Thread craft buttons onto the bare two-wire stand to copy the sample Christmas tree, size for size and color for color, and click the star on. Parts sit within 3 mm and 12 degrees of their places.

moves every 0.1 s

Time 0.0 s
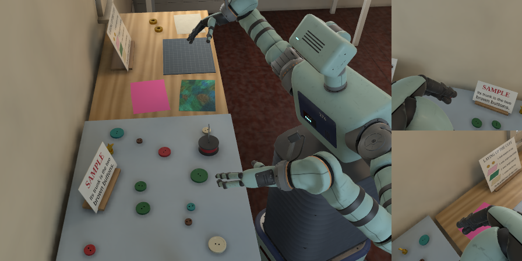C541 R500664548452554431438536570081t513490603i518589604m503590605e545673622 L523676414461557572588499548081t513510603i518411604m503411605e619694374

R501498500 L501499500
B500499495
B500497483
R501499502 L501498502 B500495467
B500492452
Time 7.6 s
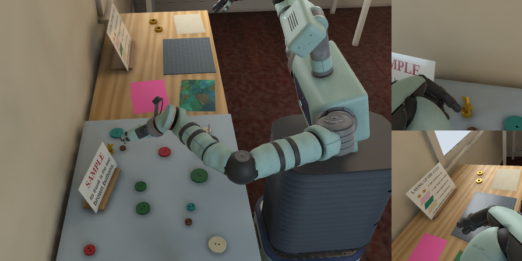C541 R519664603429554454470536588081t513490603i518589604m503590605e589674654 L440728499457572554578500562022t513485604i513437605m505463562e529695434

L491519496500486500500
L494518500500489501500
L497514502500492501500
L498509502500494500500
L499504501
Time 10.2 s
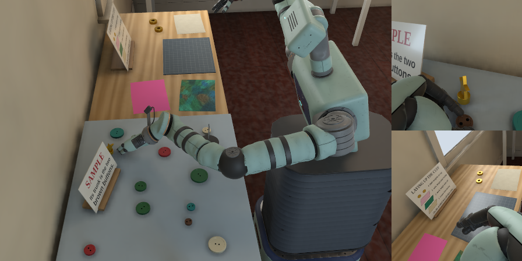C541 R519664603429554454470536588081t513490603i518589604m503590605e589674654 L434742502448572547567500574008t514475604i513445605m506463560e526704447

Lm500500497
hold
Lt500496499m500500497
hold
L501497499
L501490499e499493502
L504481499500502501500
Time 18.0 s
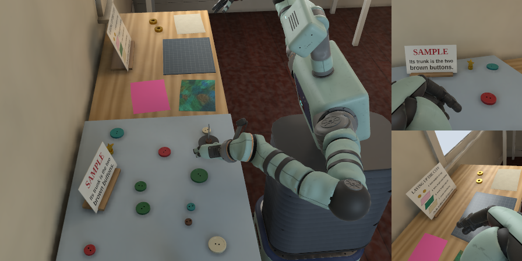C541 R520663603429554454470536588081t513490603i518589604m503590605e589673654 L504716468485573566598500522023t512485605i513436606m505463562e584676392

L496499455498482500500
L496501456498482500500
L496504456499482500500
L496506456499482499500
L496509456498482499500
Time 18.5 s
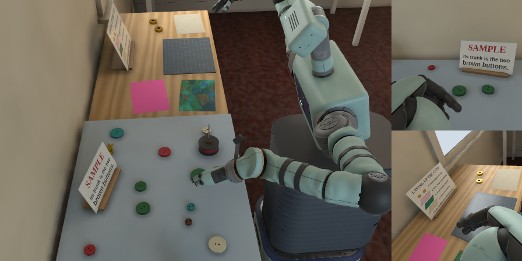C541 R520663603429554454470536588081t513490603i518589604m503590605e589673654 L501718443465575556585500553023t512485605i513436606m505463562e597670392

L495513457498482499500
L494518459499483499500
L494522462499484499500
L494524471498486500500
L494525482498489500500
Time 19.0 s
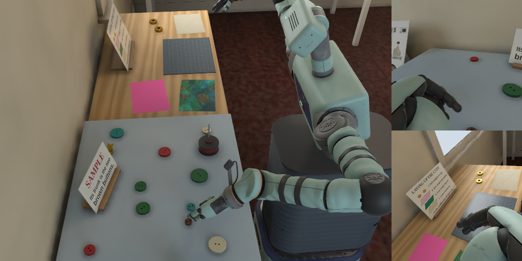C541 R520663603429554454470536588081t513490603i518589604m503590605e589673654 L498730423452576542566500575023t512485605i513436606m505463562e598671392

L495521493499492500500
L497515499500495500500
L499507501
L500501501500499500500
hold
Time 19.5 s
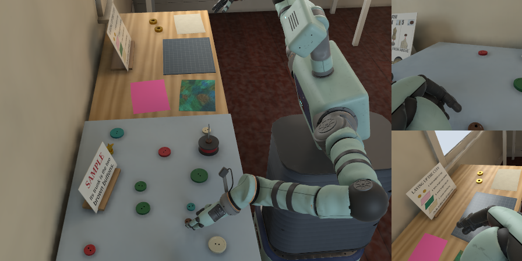C541 R520663603429554454470536588081t513490603i518589604m503590605e589673654 L496736422449577539561500579023t512485605i513436606m505463562e593675391

hold
hold
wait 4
L497503503
L494507506
L494509506
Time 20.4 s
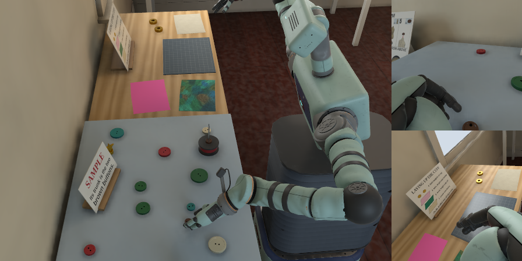C541 R520663603429554454470536588081t513490603i518589604m503590605e589673654 L494738424449577539561500579023t512485605i513436606m505463562e590677390

L496510504e489505500
L498508502e490504501
L499505502
L501503501
hold
hold
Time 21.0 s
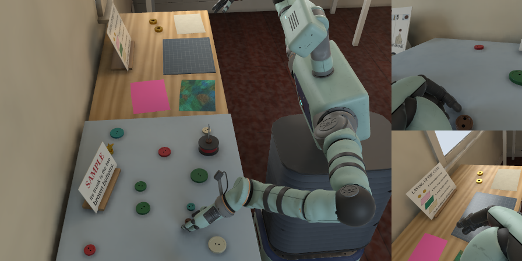C541 R520663603429554454470536588081t513490603i518589604m503590605e589673654 L493742425449577539561500579022t513485605i513436606m505463562e587679391

Lt500497500i500504500
Lt500491500i500509500
Lt499488500i500513500
Li500510500
Lt499494499i500507498m500500499
Lt500490497i501511496m500500497
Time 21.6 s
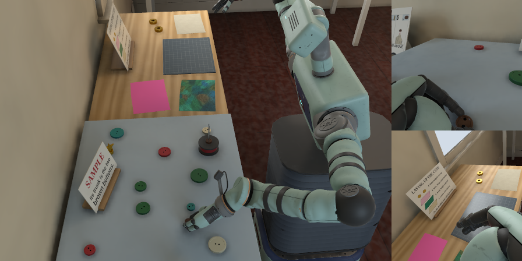C541 R520663603429554454470536588081t513490603i518589604m503590605e589673654 L493742425449577539561500579009t513476605i513445606m505463562e587679391

Lt501486495i502514494
Li502513496m500500497
Lt500485496i502513496m500500497
Lt499490498i501509498
Lt499492498i501508498m500500497
L501498500t500489497i502510497
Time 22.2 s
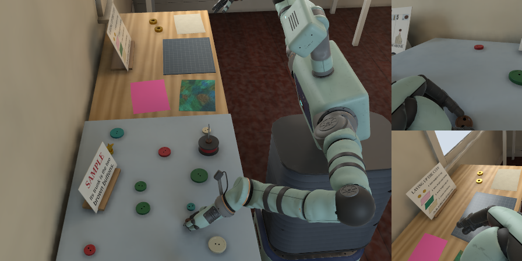C541 R520663603429554454470536588081t513490603i518589604m503590605e589673654 L493742425449577539561500579008t513476605i513446605m505463557e587679391

L501492500t500488496i502512496m500500498
L501482500499502500500t500489497i501511497m500500498
L501469503499508500500t500494498i500506498m500500498
L502461507500514500500m500499499
L502458510500517500500t500493498i501507498
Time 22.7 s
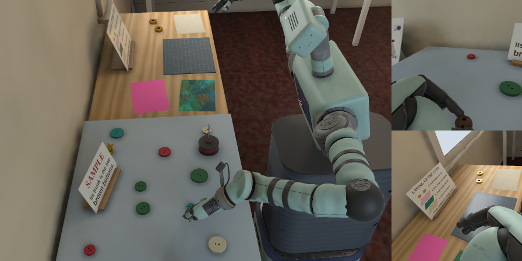C541 R520663603429554454470536588081t513490603i518589604m503590605e589673654 L493731426454577544569500572009t513476604i513446605m505463554e592674391

L502458513500518500500t501491498i502509498
L503461516501518500500t501490498i502510498m500500499
L503464518501518500500t501488497i501511497
L504466520500518500500t501487496i501513496
L504469521500518500500t502486496i502514495
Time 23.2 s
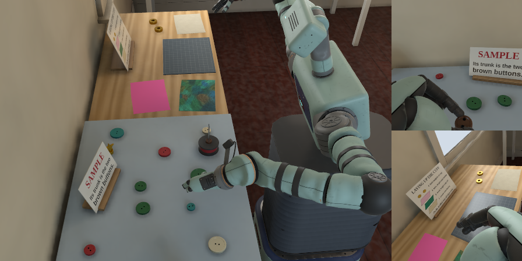C541 R519663603429554454470536588081t513490603i518589604m503590605e589673654 L494712435469577556588500548009t513476604i513446606m505462553e597670392

L504471523500519500500
L505473524501519500500
L505475526501518500500
L505478527500518500500
L506480528500518500500
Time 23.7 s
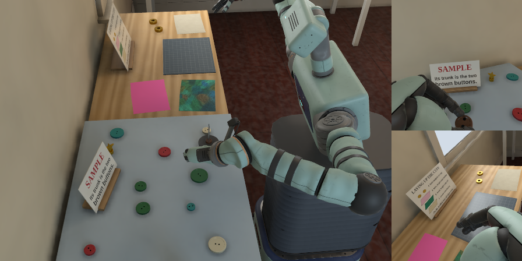C541 R520663603429554454470536588081t513490603i518589604m503590605e589673654 L497697450492577563599500512008t513476604i513447605m505462553e591671392

L506482530501518500500
L506485531501518500500
L506488532500518500500
L506491533500518500500e473501507
L507494534501518500500e471502509
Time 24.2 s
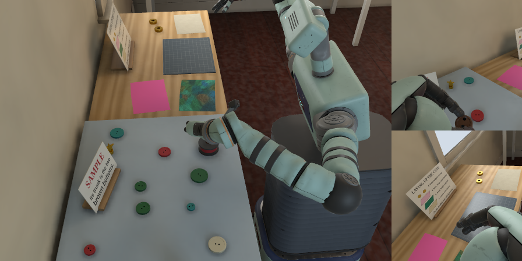C541 R519663603429554454470536588081t513490603i518589604m503590605e589673654 L501690467514577562598500478008t513476604i513447605m505462553e578672394

L507498535501518500500t500488497i501511497e472504509
L507502535500518500500t500490497i501510497e469507511
L507505535500518500500t500491498i501509498
L507510536501517500500t500492498i501508498
L507515535501517500500t500493498i501506498
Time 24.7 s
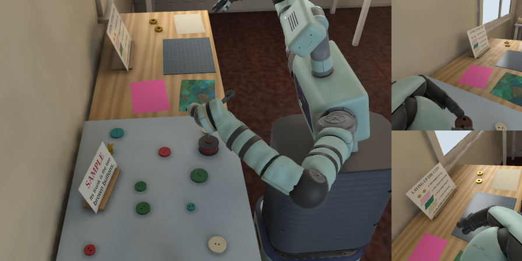C541 R519664603429554454470536588081t513490603i518589604m503590605e589673654 L505693487535577554584500446009t513476604i513446606m505462553e561676401

L507519533500518500500m500500501
L507525529500517500500
L506529525501516501500
L504529517501513501500
L502525510500509500500i501508498m500500501
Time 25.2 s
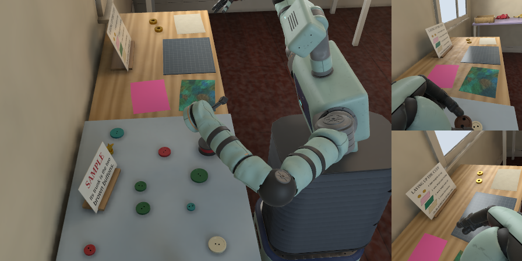C541 R519664603429554454470536588081t513490603i518589604m503590605e589673654 L508707501549577541564500423009t513476604i513445605m505463554e547686409

L502517504500505500500t501494499i501507499
L502509500
L501503499
hold
hold
hold
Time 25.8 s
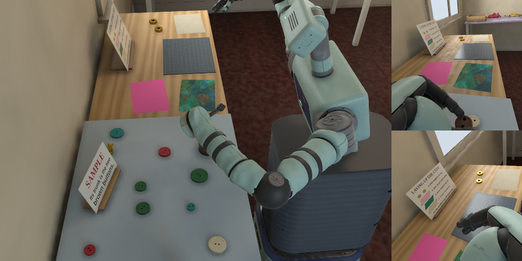C541 R520664603429554454470536588081t513490603i518589604m503590605e589673654 L508713502551577539560500420009t513476605i513446606m505463555e545690410

L501499499500498500500
L502500499500496500500
L502500499
L501501499
hold
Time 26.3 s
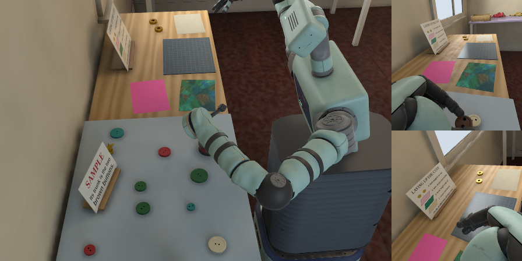C541 R520663603429554454470536588081t513490603i518589604m503590605e589673654 L508714502550577540563500422009t513476605i513446606m505463555e546690409

L501501500
L501502500
L501502499
L501502499
L501504500
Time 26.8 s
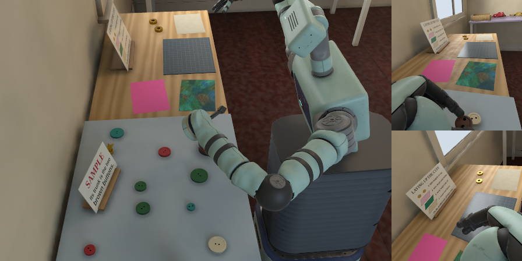C541 R519664603429554454470536588081t513490603i518589604m503590605e589673654 L508715502550577540563500422009t513476605i513446606m505463555e546690409

L501508500
L501511499e500504500
L501514499
L501517500
L501520500
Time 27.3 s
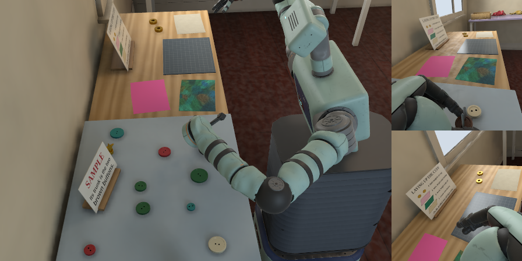C541 R520664603429554454470536588081t513490603i518589604m503590605e589673654 L508723502550577540563500422009t513476605i513446606m505463555e547694409

L501520499
L502515499
L501509500
L501505500
L501503500
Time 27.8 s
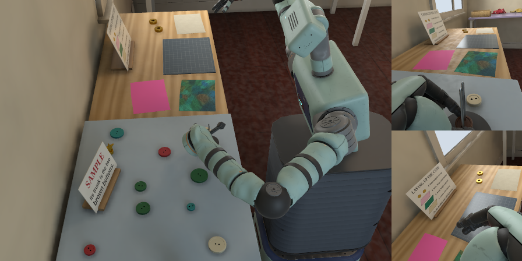C541 R519664603429554454470536588081t513490603i518589604m503590605e589673654 L508730502550577540563500422009t513476605i513446606m505463555e547698409

L501502500
Lt500495499i501505499
Lt500498500i500502500
Lt500501500i500499500
Lt500501500i500499500
Lt500502500i500498500
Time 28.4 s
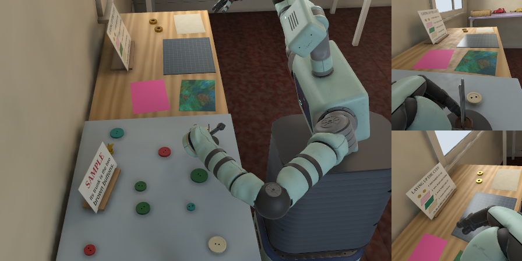C541 R519664603429554454470536588081t513490603i518589604m503590605e589673654 L508732502550577540563500422012t513478605i513444606m505463555e547698409

Lt500502500i500497500
Lt500505500i500494500m500500501
Lt500505500i500494500m500499503
Li500496499m500501506
hold
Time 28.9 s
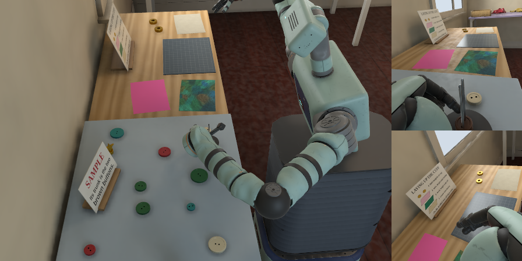C541 R519664603429554454470536588081t513490603i518589604m503590605e589673654 L508732502550577540563500422020t513483605i513438606m505463559e547698409

Lm500501504
Lm500500502
hold
L501497499m500500501
L501495499
hold
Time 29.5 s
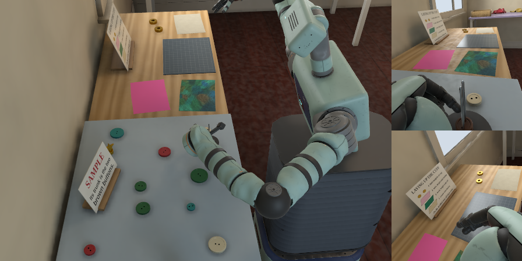C541 R519664603429554454470536588081t513490603i518589604m503590605e589673654 L508731502550577540563500422020t513483605i513438605m505464562e547698409

hold
hold
L499493498t500506499i500495500
L495487495t500511499i500489500
L492480492500499500500t500516500i500484500
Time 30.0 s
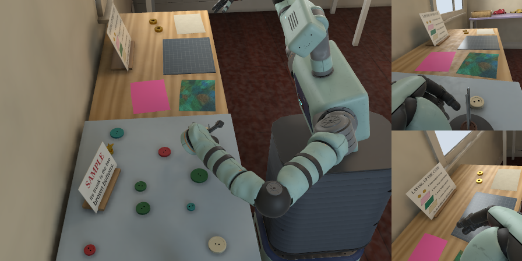C541 R519664603429554454470536588081t513490603i518589604m503590605e589673654 L506727500550577540563500422030t513490604i513430605m505464562e547697409

L490477488500497500500t500515500i500485500
L490480477501491499500i500491500
L490487465502486498500
L493497460502484498500e527492479
L496505461502483498500e530494479
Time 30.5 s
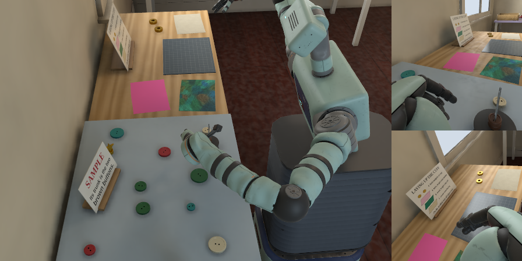C541 R519663603429554454470536588081t513490603i518589604m503590605e589673654 L501721487543575551577500436049t513503604i513418605m505464562e555691402

L497509463503483498500e528498482
L497512464503484499500e528497484
L498514466502485499500e526497487
L499516468502485499500
L500519476502487499500
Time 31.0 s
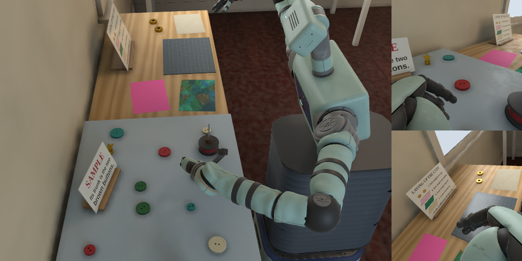C541 R520663603429554454470536588081t513490603i518589604m503590605e589673654 L498729467525571566593500464049t513503604i513418605m505464562e571689393

L501521486501490499500
L502518495501493499500
L502512501501495500500
L502506503
hold
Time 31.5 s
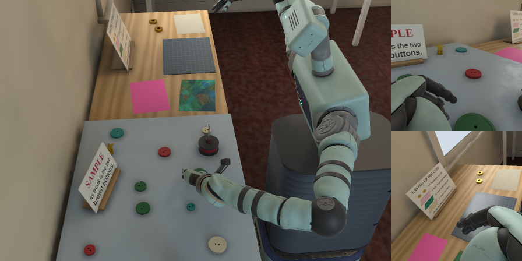C541 R519663603429554454470536588081t513490603i518589604m503590605e589673654 L499737465519569570597500474049t513503604i513418605m505464562e575691392

hold
hold
L502502504
L504505508
L504507509
L503509508
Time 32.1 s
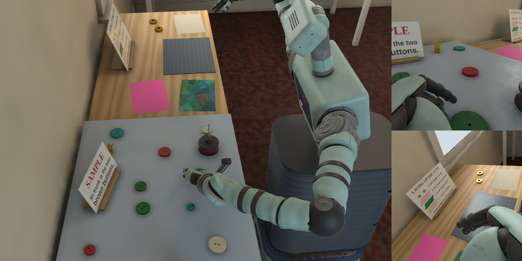C541 R519663603429554454470536588081t513490603i518589604m503590605e589673654 L499739468519569570597500474049t513503604i513418605m505464562e574692392

L502508505
L502506502
L502503501
hold
hold
Lt500496500i500503500
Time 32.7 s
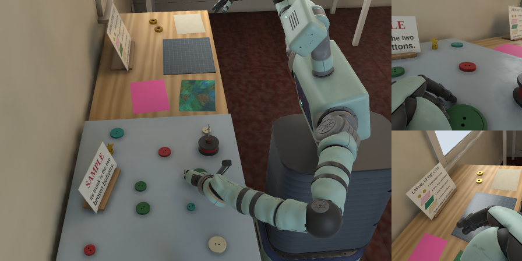C541 R520663603429554454470536588081t513490603i518589604m503590605e589673654 L500743469519569570596500474049t513503604i513419605m505464562e573694393

Lt500491500i500508500
Lt500487500i500512500
Lt499498500i500501500
Lt499493500i500506500m500500499
Lt500489500i501511500m500500497
Lt500485499i501515499
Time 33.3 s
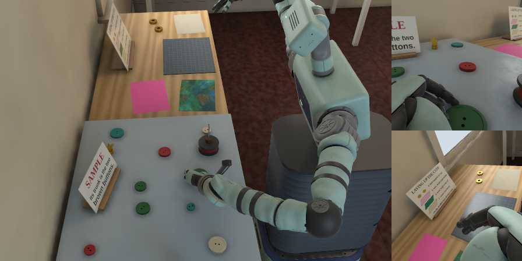C541 R520663603429554454470536588081t513490603i518589604m503590605e589673654 L500743469519569570596500474036t514494604i513427605m505463561e573694393

Lm500500497
Lt500485499i501514499m500500497
hold
Lm500500497
L501498500
L501491500
L501482501m500500498
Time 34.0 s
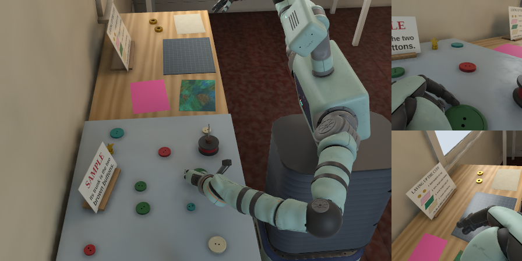C541 R519664603429554454470536588081t513490603i518589604m503590605e589673654 L500741469519569570596500474035t513493605i513428605m505463555e573693393

L501468503500505500500
L502457507500511500500
L502452512500514500500i500513499m500499499
L503451517500516500500e482491508
L505453523500517500500e476492512
